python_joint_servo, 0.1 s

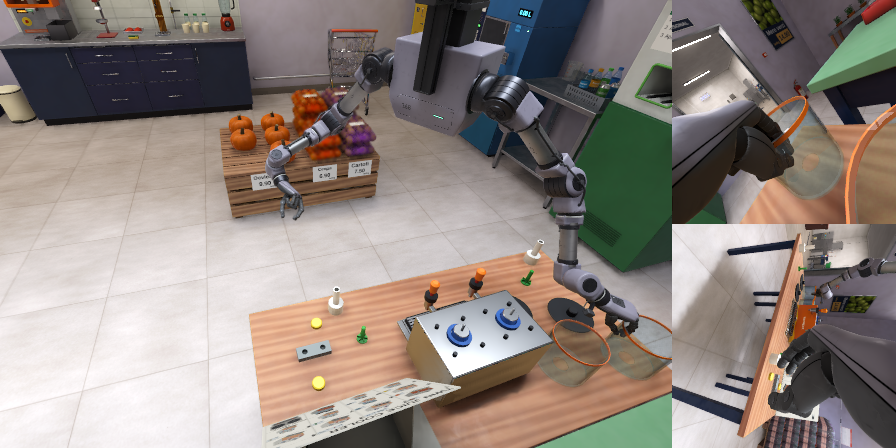R joints -6 38 85 99 -74 -156, 399 -341 172, 67 38 -64, -50 87 -1, 36, tips 15 21 125, 23 72 125, 5 72 126, -11 40 66, -27 38 59. L joints -34 41 51 -17 -49 139, 12 794 113, -12 35 -93, 31 -88 -37, 0, tips 15 -40 123, 21 -54 125, 5 -53 125, -12 -42 56, -28 -39 52. Torso joints 607. Base. Camera 1088 511 1038, -58 -50 -64, -67 74 3
right.servo_j([-0.104, 0.667, 1.485, 1.732, -1.296, -2.722])
right.gripper.move(0.036)
right.move_thumb(0.015, 0.021, 0.125)
right.move_index(0.023, 0.072, 0.125)
right.move_middle(0.005, 0.072, 0.126)
right.move_ring(-0.011, 0.040, 0.066)
right.move_little(-0.027, 0.038, 0.059)
left.servo_j([-0.586, 0.722, 0.891, -0.294, -0.860, 2.419])
left.gripper.move(0.000)
left.move_thumb(0.015, -0.040, 0.123)
left.move_index(0.021, -0.054, 0.125)
left.move_middle(0.005, -0.053, 0.125)
left.move_ring(-0.012, -0.042, 0.056)
left.move_little(-0.028, -0.039, 0.052)
torso.move(0.607)
base.move(0.000, 0.000, 0.000)

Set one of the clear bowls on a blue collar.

right.servo_j([-0.106, 0.665, 1.486, 1.730, -1.295, -2.722])
right.move_index(0.023, 0.073, 0.126)
left.servo_j([-0.655, 0.756, 0.984, -0.245, -0.908, 2.427])
left.move_thumb(0.021, -0.078, 0.101)
left.move_index(0.019, -0.033, 0.114)
left.move_middle(0.005, -0.032, 0.111)
left.move_little(-0.027, -0.040, 0.051)
